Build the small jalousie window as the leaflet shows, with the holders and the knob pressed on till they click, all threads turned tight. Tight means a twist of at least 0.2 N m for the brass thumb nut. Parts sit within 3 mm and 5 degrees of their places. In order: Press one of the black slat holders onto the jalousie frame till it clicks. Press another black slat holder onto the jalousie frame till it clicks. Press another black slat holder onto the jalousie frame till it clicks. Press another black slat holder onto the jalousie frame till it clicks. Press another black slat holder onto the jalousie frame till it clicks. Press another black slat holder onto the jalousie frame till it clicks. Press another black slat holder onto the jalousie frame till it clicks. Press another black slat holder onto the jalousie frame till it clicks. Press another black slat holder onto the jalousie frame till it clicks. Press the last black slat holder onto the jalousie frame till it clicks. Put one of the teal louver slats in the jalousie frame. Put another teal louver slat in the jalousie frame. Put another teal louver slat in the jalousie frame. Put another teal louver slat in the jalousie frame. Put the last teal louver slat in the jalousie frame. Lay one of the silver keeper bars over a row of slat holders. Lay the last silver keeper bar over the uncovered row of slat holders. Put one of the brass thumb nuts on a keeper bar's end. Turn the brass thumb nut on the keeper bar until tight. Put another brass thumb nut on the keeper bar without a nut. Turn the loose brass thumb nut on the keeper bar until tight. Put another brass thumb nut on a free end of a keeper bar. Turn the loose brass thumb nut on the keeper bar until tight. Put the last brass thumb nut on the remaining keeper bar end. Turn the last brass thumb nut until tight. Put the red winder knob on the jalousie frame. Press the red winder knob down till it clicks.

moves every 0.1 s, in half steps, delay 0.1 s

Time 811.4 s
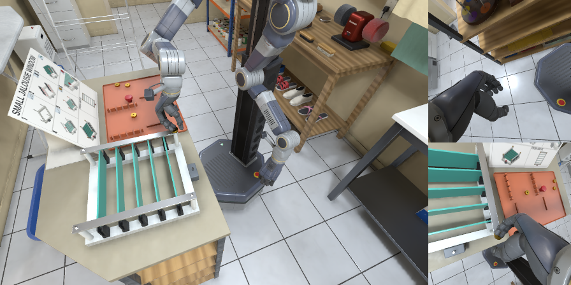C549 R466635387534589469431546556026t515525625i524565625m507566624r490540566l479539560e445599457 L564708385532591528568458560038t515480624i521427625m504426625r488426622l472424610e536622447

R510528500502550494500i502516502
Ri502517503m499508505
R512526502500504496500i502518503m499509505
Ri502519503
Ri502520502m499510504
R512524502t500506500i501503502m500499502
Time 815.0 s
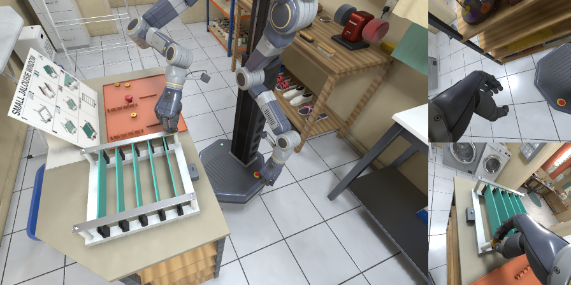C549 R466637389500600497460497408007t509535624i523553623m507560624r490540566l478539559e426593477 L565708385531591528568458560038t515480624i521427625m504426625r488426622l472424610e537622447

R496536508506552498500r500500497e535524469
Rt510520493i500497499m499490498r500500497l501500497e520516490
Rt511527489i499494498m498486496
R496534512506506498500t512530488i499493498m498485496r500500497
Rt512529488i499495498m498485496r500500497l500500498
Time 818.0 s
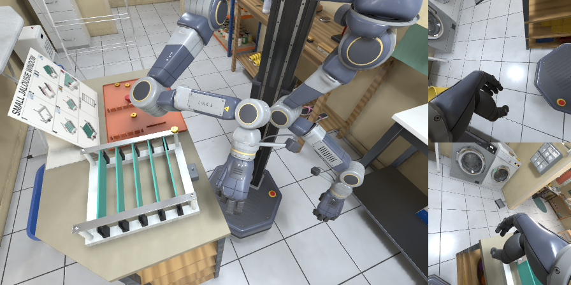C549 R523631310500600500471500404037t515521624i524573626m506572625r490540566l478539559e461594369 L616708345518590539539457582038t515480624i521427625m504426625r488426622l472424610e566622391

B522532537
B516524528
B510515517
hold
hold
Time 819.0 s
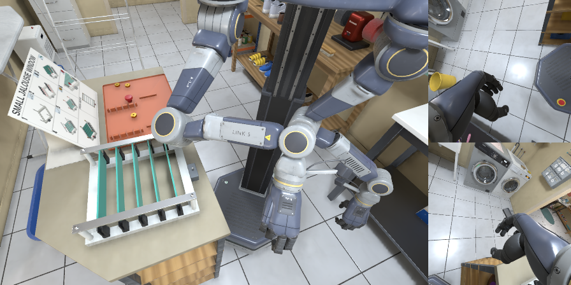C549 R540631296500600500480500402037t515521624i524573626m506572625r490540566l478539559e475599352 L629708339514591540531457585038t515480624i521427625m504426625r488426622l472424610e576622380

R500498504e542552537
Re544548536
Re544542536
Re545538535
Re546532533
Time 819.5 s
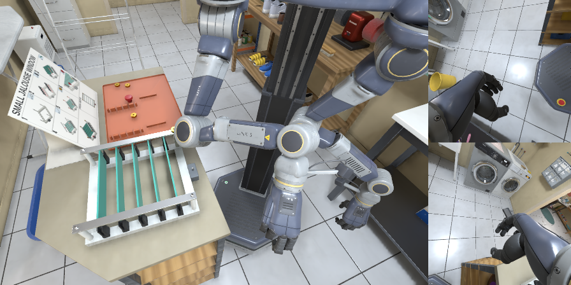C549 R540630296500600500480500402037t515521624i524573626m506572625r490540566l478539559e489615363 L629708339514591540531458585038t515480624i521427625m504426625r488426622l472424610e576622380

R501498503e545528530
Re543524529
Re543520526
Re541516526
Re539514525
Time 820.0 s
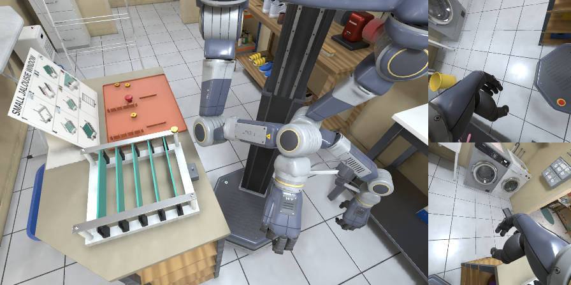C549 R540630296500600500480500402037t515521624i524573626m506572625r490540566l478539559e498620370 L630708339514591540531458585038t515480624i521427625m504426625r488426622l472424610e576622380

Re538510522
Re536508521
Re536506521
Re537506519
Re536504518
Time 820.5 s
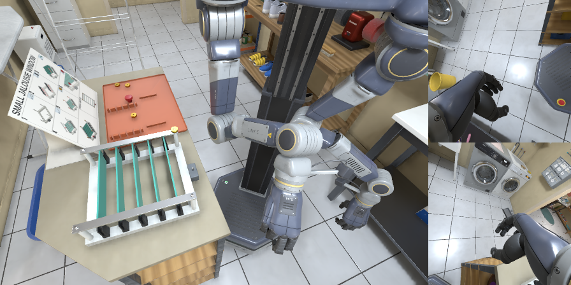C549 R540630296500600500480500402037t515521624i524573626m506572625r490540566l478539559e511623377 L629708339514591540531458585038t515480624i521427625m504426625r488426622l472424610e576622380

Re534502517
Re534500517
Re536500517
Re536498517
Re536496517
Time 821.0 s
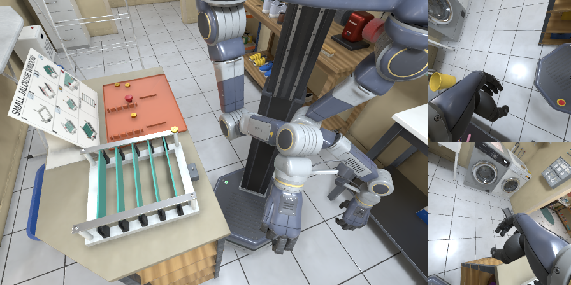C549 R540631296500600500480500402037t515521624i524573626m506572625r490540566l478539559e521623382 L630708339514591540531458585038t515480624i521427625m504426625r488426622l472424610e576622380

Re536494517
Re539494516
Re541492517
Re542490515
R492476507500502500500
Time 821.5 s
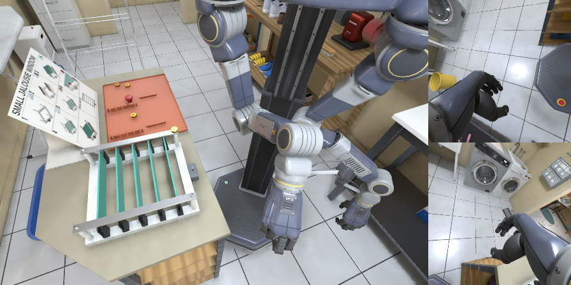C549 R540630296500600500480500402037t515521624i524573626m506572625r490540566l478539559e531621386 L630708339514591540531458585038t515480624i521427625m504426625r488426622l472424610e576622380

R477450515500504500500e521488490
R439456531500510500500e499500502
R402482551500516500500e469516520
R380498562500518500500e452526532
R377500565500518500500
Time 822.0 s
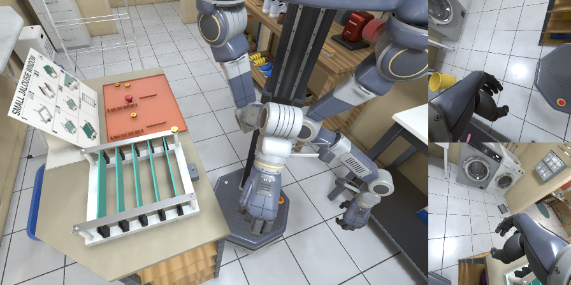C549 R521623306500600500469500405037t515521624i524573626m506572625r490540566l478539559e528623389 L630708339514591540531458585038t515480624i521427625m504426625r488426622l472424610e576622380

R378498566500520500500
R381498565502520501500
R383500566502520501500
R385500571500520500500
R388500577500520500500
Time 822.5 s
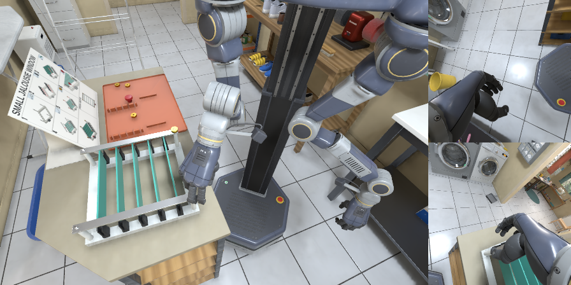C549 R491623322500600500454500411037t515521624i524573626m506572625r490540566l478539559e517627396 L629708339514591540531458585038t515480624i521427625m504426625r488426622l472424610e576622380

R392500584500518500500
R398500589500518500500
R402500594502518501500
R408500599502518501500e474496559
R415500605500518500500e480492564
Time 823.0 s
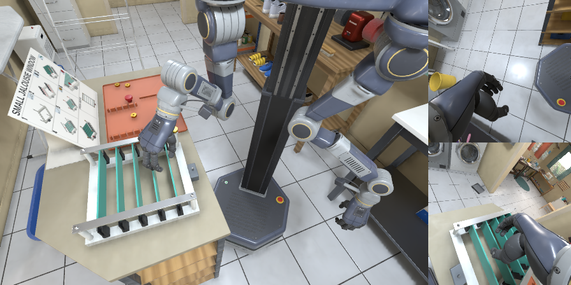C549 R460623348500600500438500422037t515521624i524573626m506572625r490540566l478539559e505628413 L629708339514591540531458585038t515480624i521427625m504426625r488426622l472424610e576622380

R420498607500516500500e493490557
R424498612500516500500e505490543
R432500615500516500500e506488546
R435500617500516500500e501488550
R437500618502514501500e496484552
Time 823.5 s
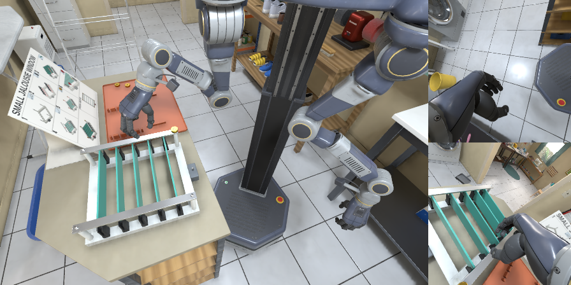C549 R440623379501600500426500432037t515521624i524573626m506572625r490540566l478539559e504625427 L629708339514591540531458585038t515480624i521427625m504426625r488426622l472424610e576622380

R437500618502514501500e492480554
R436500620500516500500
R438500621500516500500
R439500619499514502500
R437500618501514503500
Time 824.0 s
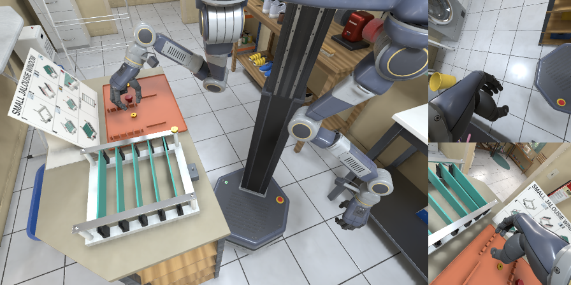C549 R422623412500600499418500443037t515521624i524573626m506572625r490540566l478539559e502617442 L629708340514591540531458585038t515480624i521427625m504426625r488426622l472424610e576622380

R440508613502514501500e482474540
R444522604500514500500e483482525
R462548573500510500500
R480574539502506501500
R495590513
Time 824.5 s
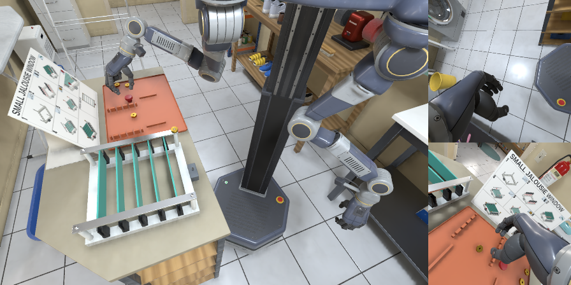C549 R409633435501600499412500452037t515521624i524573626m506572625r490540566l478539559e500614447 L629708340514591540531458585038t515480624i521427625m504426625r488426622l472424610e576622380

R502592501
R504582497e518526457
R501570498e512520463
R501544498e507512479
hold
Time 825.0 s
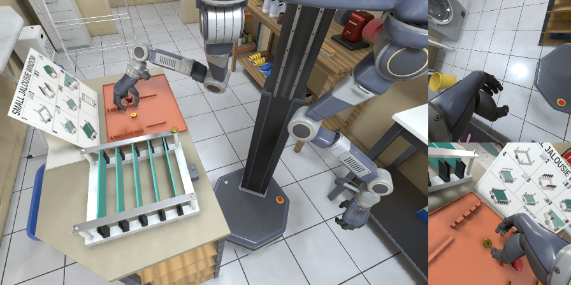C549 R409654436500600500412500452037t515521624i524573626m506572625r490540566l478539559e504620438 L629708340514591540531458585038t515480624i521427625m504426625r488426622l472424610e576622380

hold
hold
hold
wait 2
R504506500500518500500
R505514498500534500500
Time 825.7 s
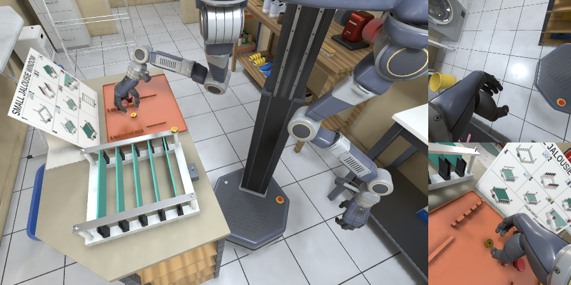C549 R409654436500600500411500454037t515521624i524573626m506572625r490540566l478539559e505621436 L629708340514591540531458585038t515480624i521427625m504426625r488426622l472424610e576622380

R505528496500526500500
R504540497500510500500
R502542501
R502534501
R502518501
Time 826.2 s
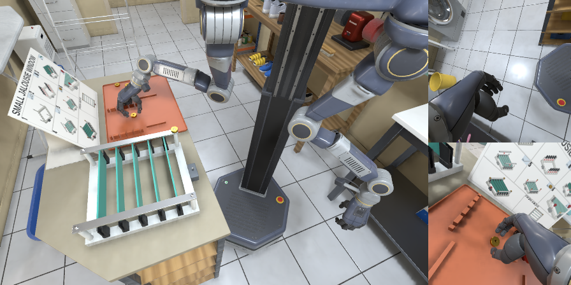C549 R410663435500600499405500468037t515521624i524573626m506572625r490540566l478539559e507624429 L629708340514591540531458585038t515480624i521427625m504426625r488426622l472424610e576622380

hold
hold
Rt500508500i500493499m500495500
Rt500510500
Rt500504500i500494500m500495500
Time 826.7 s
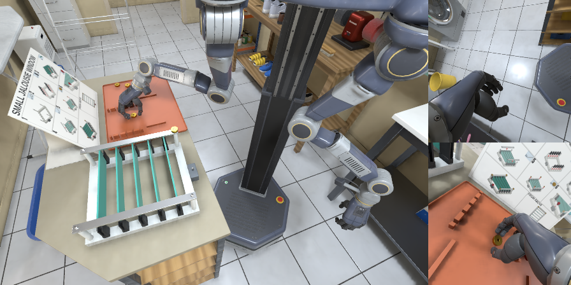C549 R410664435500600500405500468031t515524624i524570625m506570625r490540566l478539559e507624429 L629708340514591540531458585038t515480624i521427625m504426625r488426622l472424610e576622380

Rt500503500i500496500m500495500
Rt500499500i500501500m500499500
Rt502521494i498490497m500491496r500500499l501500499
Rt504538483i497482493m499483492r500500497l501500497
Rt506544476i497477491m499478489
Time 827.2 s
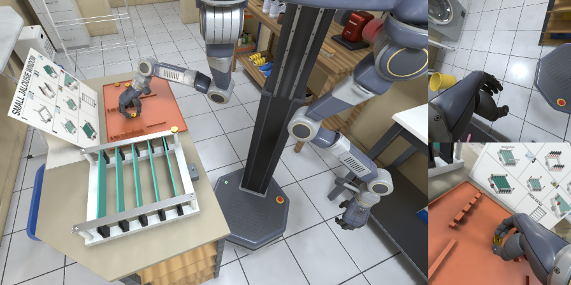C549 R410664435500600500405500468018t516532623i523565625m506565624r490540565l479539558e507624429 L629708340514591540531458585038t515480624i521427625m504426625r488426622l472424610e576622380

Rt505540478m499479490r500500497
Rt504536481r500500497l501500498
Rt503532484i496479492m501481491l501500498
Rt502527488i496483494m503485494r500500497l500500498
Rt500522491i496486496m504488495r500501497l500500498
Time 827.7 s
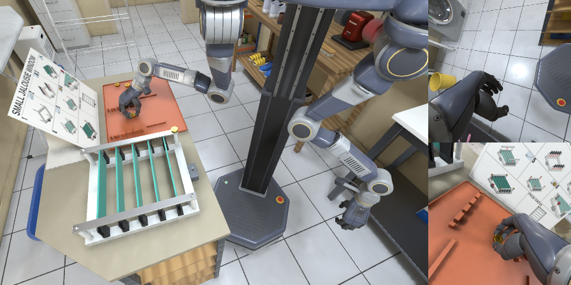C549 R410664435500600500405500468014t516534623i526564625m503563624r490540561l479539555e507624429 L629708340514591540531458585038t515480624i521427625m504426625r488426622l472424610e576622380

Rt500518493i496489496m503490496l500500498
Rt499514495i497491497m502492496r500501497l500501498
Rt499510497i498492498m501493498l500501498
Rt499509497i498493498m501494498r500501498
R502492501t500512497i498492498m501492497l500501499
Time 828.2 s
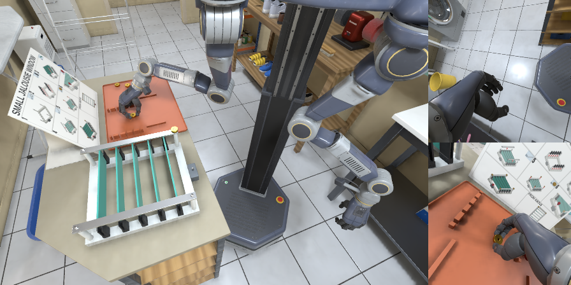C549 R410664435500600500405500468017t515532623i525564625m506565625r490541557l478540552e507624429 L629708340514591540531458585038t515480624i521427625m504426625r488426622l472424610e576622380

R502478501t501514495i497492497m500491496r500502499
R500470500t501517495i497490497m500489496l500501499e496500503
R501470498t501518494m500490496e495500502
R503480499t502520493i498489497m501489496e498498504
R502490501e501498503
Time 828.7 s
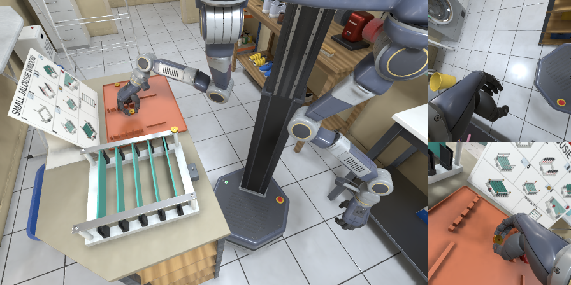C549 R410659435500600500405500468017t515532624i524563625m505564625r490543556l478541551e507624429 L629708340514591540531458585038t515480624i521427625m504426625r488426622l472424610e576622380

Rt502519494e502500501
Rt502517494i497490496m500491496
Rt501516495i497491497m500492497
R502482501t501513495i497493497m500493497
R503454499t501513496
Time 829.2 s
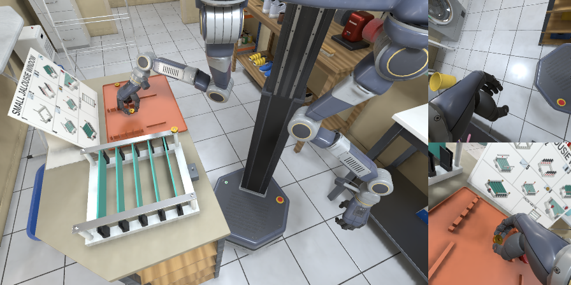C549 R410657435500600500405500468017t515532624i525563625m505565625r490543556l478541551e506623430 L629708340514591540531458585038t515480624i521427625m504426625r488426622l472424610e576622380

R515436483500504504500m501492497
R537436458498512508500t502517494i497490497m501490496
R547446448497514510500t503522492i497488496m501488495
R543462452499512511500t503523491i497487496m500487495
R534472459500510509500
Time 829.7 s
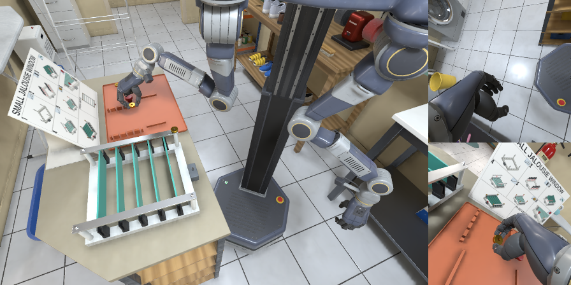C549 R418642426493600499403493476017t515532623i524563625m506564625r490543556l478541551e510628412 L629708340514591540531458585038t515480624i521427625m504426625r488426622l472424610e576622380

R530474464498510508500m500488495e468496335
R531476462498508508500t502521492e474480349
R542472445498510508500e504462356
R552464425497514510500t501518494i498488496m501490496e538438351
R552462408498514508500t501517494i498489496m501491496e567416357
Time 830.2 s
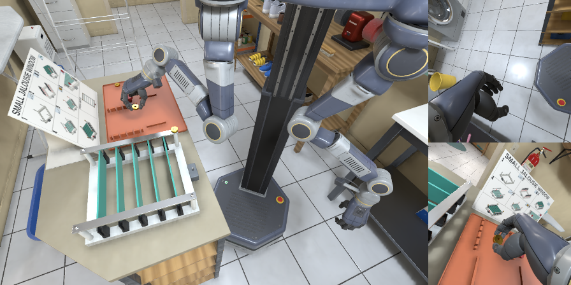C549 R427634412483599498402483487016t515532623i524564625m505564625r490543556l478541551e509620369 L629708340514591540531458585038t515480624i521427625m504426625r488426622l472424610e576622380

R541466395499510506500m501491497e593404386
R522474388t501516495i497490497m501492497
R505482386m501491496
R487488385500496496500i497491497
R475494386499492493500t501515495m500492497
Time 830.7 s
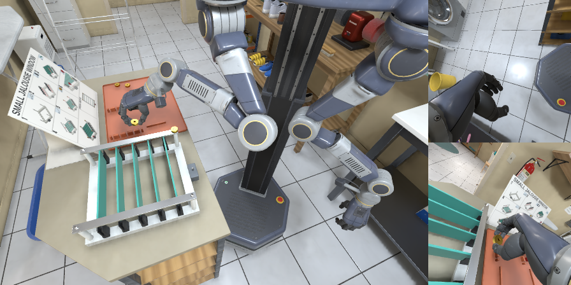C549 R432628381481598499402481491017t515532624i524563625m506564625r490543556l478541551e530594347 L630708339514591540531458585038t515480624i521427625m504426625r488426622l472424610e576622380

R468498387502492492500m500493497
R468498387502492492500t501516495m500492497e493434461
R469496385501490494500t502518494i498490497m501491497e489438465
R471496386501490494500t502519493m501490496e483444471
R471498386502490492500e478448473
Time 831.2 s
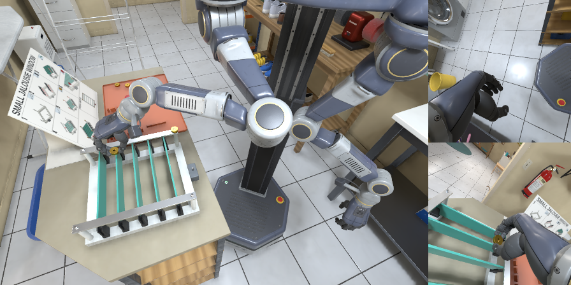C549 R424627352488599499402488483017t515532624i524563625m505564625r490543556l478541551e529580338 L629708339514591540531458585038t515480624i521427625m504426625r488426622l472424610e576622380

R470498388502490492500t502518494e470454475
R470498388501490494500e467464481
R471498386499492493500e464472483
R470498388499492493500t501517494m500491496e454480485
R471496391501490494500e450488488
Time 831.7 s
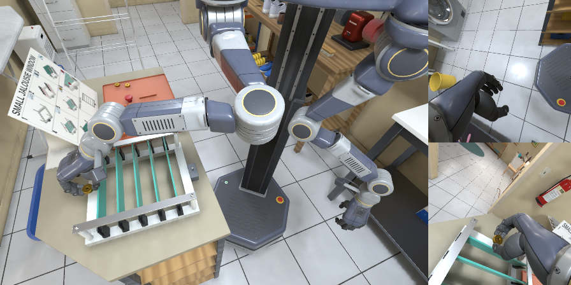C549 R415627317497600499404497474017t515532624i524563625m506564625r490543556l478541551e518568331 L629708339514591540531458585038t515480624i521427625m504426625r488426622l472424610e576622380

R479504410501492494500e454496492
R485514438500494496500e463506497
R494514468e482508500
R500506491
hold
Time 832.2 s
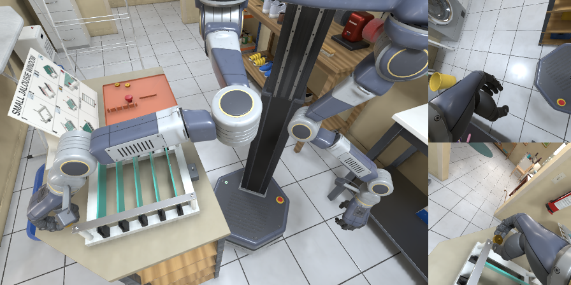C549 R411630301500600500405500469017t515532624i524563625m505564625r490543556l478541551e511568330 L629708339514591540531458585038t515480624i521427625m504426625r488426622l472424610e576622380

hold
hold
hold
R499498502e499510502
Re498536508
Re498562517
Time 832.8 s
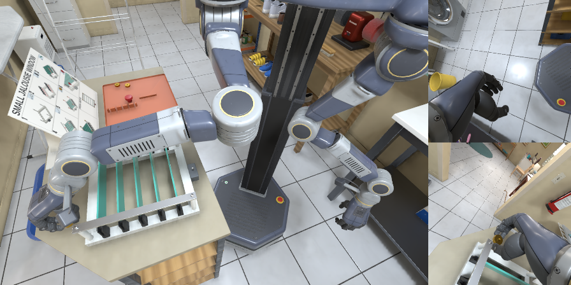C549 R411629301500600500405500469017t515532624i524563625m505564625r490543556l478541551e511571331 L629708339514591540531458585038t515480624i521427625m504426625r488426622l472424610e576622380

Re495572522
Ri497489496e489570526
Re484566528
Re480564530
Rt502519494i497488496m501490496e476560533
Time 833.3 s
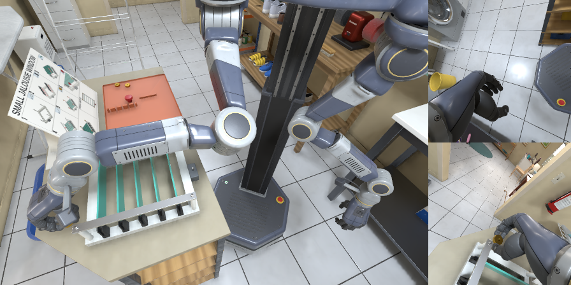C549 R411629301500600500405500469017t515532624i524563625m505564625r490543556l478541551e508590338 L629708339514591540531458585038t515480624i521427625m504426625r488426622l472424610e576622380

Re471554535
Re468550535
Re466546534
Ri498489496m501492497e464540535
Rt502518494e463534537
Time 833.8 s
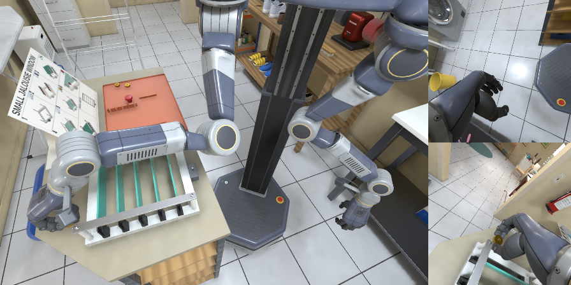C549 R411629301500600500405500469017t515532624i524563625m506564625r490543556l478541551e499604348 L629708339514591540531458585038t515480624i521427625m504426625r488426622l472424610e576622380

Re461530536
Rt502516494i497490496m500493497e460526534
Rt502516495i497490497e460522534
Rm500492497e460518534
Rt502520493i497488496m500490496e469512525
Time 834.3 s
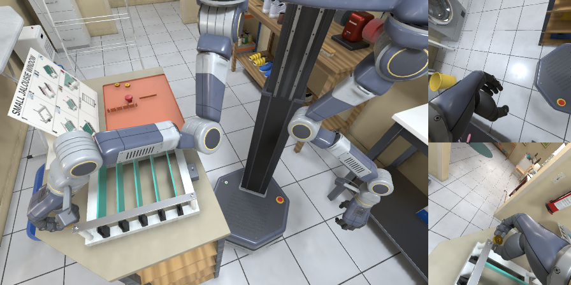C549 R411629301500600500405500469017t515532624i524563625m506564625r490543556l478541551e491610356 L629708339514591540531458585038t515480624i521427625m504426625r488426622l472424610e576622380

hold
R502498501
hold
hold
R504514502
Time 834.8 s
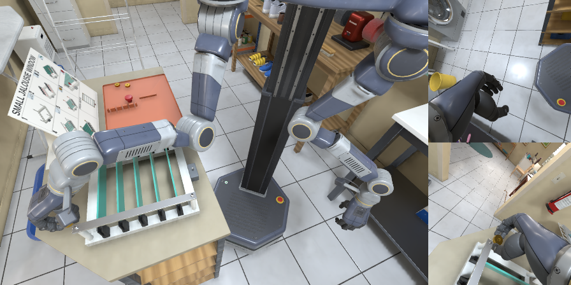C549 R411630301500600500405500469017t515532624i524563625m505564625r490543556l478541551e487611359 L629708339514591540531458585038t515480624i521427625m504426625r488426622l472424610e576622380

R504530500
R504532502
R502524501
R502518501
R502512501
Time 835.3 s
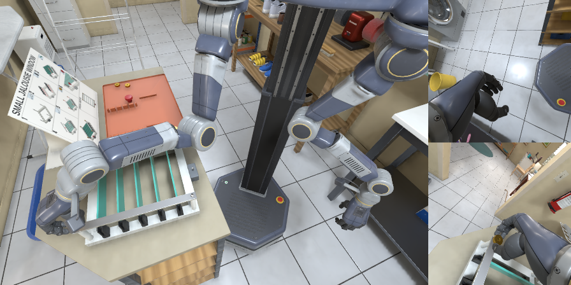C549 R412637301500600500405500469017t515532624i524563625m505564624r490543556l478541551e489613362 L629708339514591540531458585038t515480624i521427625m504426625r488426622l472424610e576622380

R501508503
R501508503
hold
Rt502521493
hold
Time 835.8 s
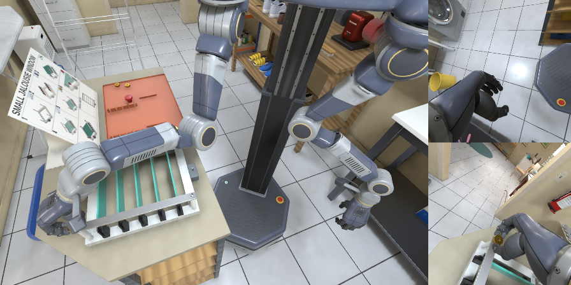C549 R412637301499600499405499469017t515532624i524563625m505564624r490543556l478541551e489614362 L629708339514591540531458585038t515480624i521427625m504426625r488426622l472424610e576622380

R501504503t502522492i497487495
R501500503
R502500501
R504500502
hold
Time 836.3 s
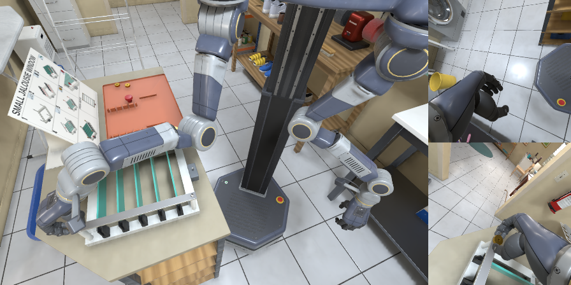C549 R412637301500600500405500469017t515532624i523563625m505564624r490543556l478541551e489613362 L629708339514591540531458585038t515480624i521427625m504426625r488426622l472424610e576622380

R504500505
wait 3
R501500503
hold
R501500503
R499500502
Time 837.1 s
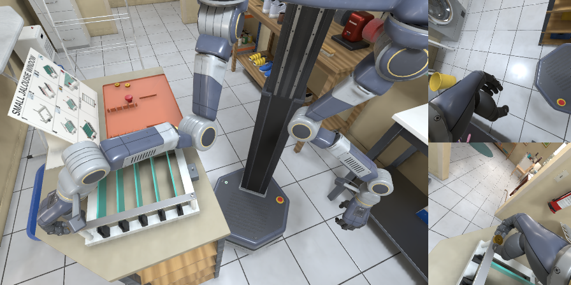C549 R412637301500600500405500469017t515532624i523563625m505564624r490543556l478541551e489614362 L629708339514591540531458585038t515480624i521427625m504426625r488426622l472424610e576622380

hold
R498498499
hold
Rt501521493
hold
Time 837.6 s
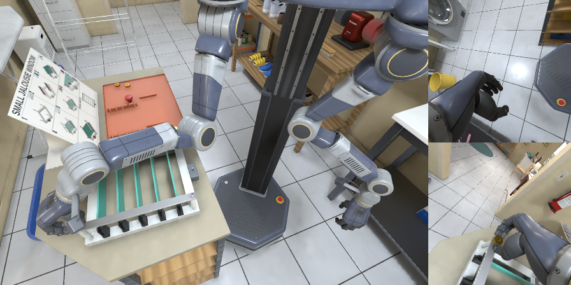C549 R412637301500600500405500469017t515532624i523563625m505564624r490543556l478541551e488613362 L629708339514591540531458585038t515480624i521427625m504426625r488426622l472424610e576622380

hold
Rt502521492i498489496m501491497
Rt502520493
R502500501
R502502501
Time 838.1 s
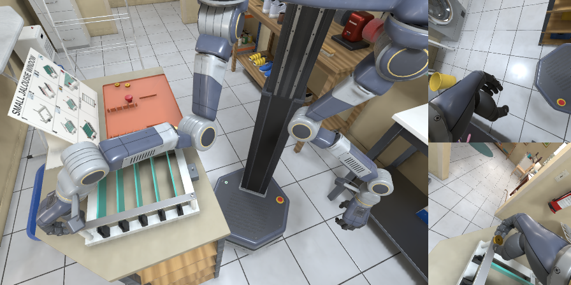C549 R412637301500600500405500469017t513532624i523563624m505564625r490543556l478541551e488613362 L629708339514591540531458585038t515480624i521427625m504426625r488426622l472424610e576622380

R502504501t503519494i498490497m501491497
hold
R501502503t504518494
Rm501492497
Rt503517495m501493498
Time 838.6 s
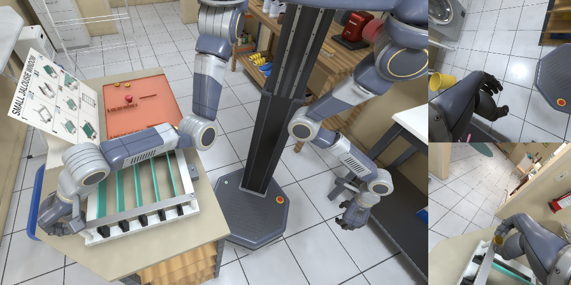C549 R412638301500600500405500469017t514532624i524563625m506565625r490543556l478541551e489614362 L629708339514591540531458585038t515480624i521427625m504426625r488426622l472424610e576622380

R502498501t502516495i498491497
hold
Rt503515495m501494498
Rt503514495
Rt503514496i498492498
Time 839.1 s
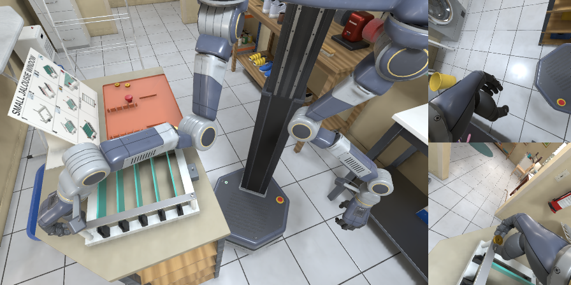C549 R412638301500600500405500469018t514531624i524563625m506565625r490543556l478541551e489614362 L629708339514591540531458585038t515480624i521427625m504426625r488426622l472424610e576622380

Ri498492497m500493497
Rt503517495i498490497m500491497
hold
hold
Rt502509498i498495499m500496499
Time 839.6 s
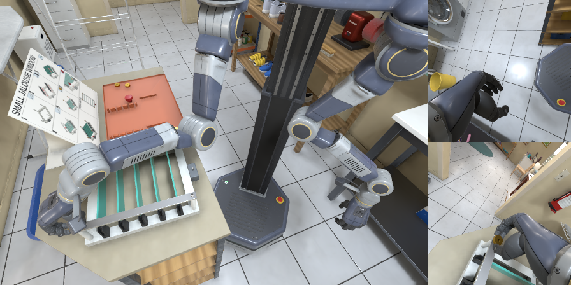C549 R412638301500600500405500469017t514531624i524563625m506565625r490543556l478541551e489614362 L629708339514591540531458585038t515480624i521427625m504426625r488426622l472424610e576622380

Rt500499500i499500500m500500499
Rt500498500i500502500m500502500
Rt500497500i500503500m500503500
R504498502t500498500m500503500
Ri500502500
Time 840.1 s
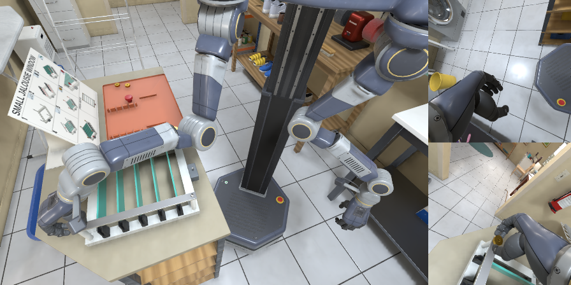C549 R412638301500600500405500469023t514528624i524565625m506568625r490543556l478541551e489614362 L629708339514591540531458585038t515480624i521427625m504426625r488426622l472424610e576622380

Ri500500499
hold
R501496503
R501490503
R502482501
R502478501t500499500i500501501m500499500r500499502l500499501
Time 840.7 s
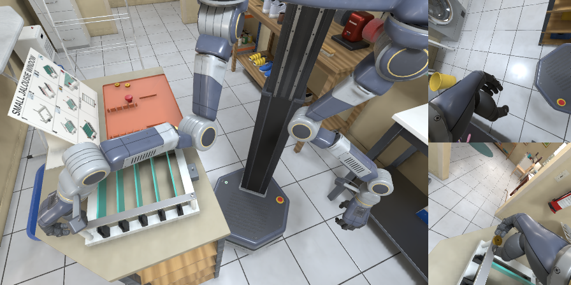C549 R412637301500600500405500469025t514528624i524566624m506569625r490543556l478541551e489613361 L629708339514591540531458585038t515480624i521427625m504426625r488426622l472424610e576622380

R501480503505484491500t501498500i500502501r500498504l500499503
R500486504513452475500m501499500r500499503l501498506
R501492507520432465500r500499506
R501494507525424465500r500499505l501500503
R501494507529422470500i500501500r500500504l500500502
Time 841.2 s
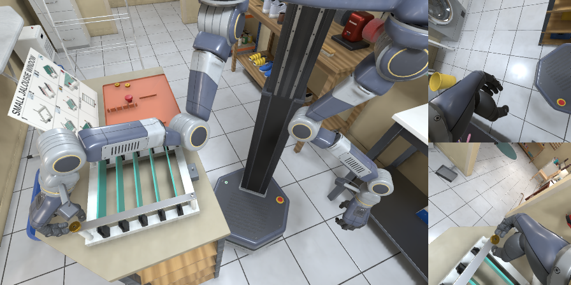C549 R413633302514598511419518444027t515526624i524567625m506568625r490541560l478539556e481608357 L629708339514591540531458585038t515480624i521427625m504426625r488426622l472424610e576622380

R502494510533424474500r500500502l500500502
R503498508527442482500r500500502
R502504505513472493500l500500502
R503512504503498499500
R504514502500514500500r500500501l501500501
